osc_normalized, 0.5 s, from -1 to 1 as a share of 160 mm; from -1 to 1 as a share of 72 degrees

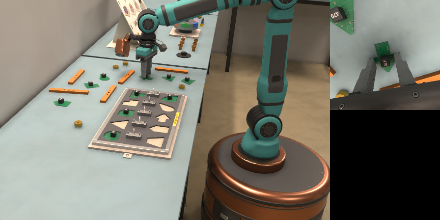R 615 83 22, -1 0 -100, 36 93 0, 34. Camera 462 1683 647, 4 -90 -44, -100 -7 6

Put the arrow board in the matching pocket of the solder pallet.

[0.002, 0.003, 0.029, 0.001, -0.001, -0.002, 1.00]
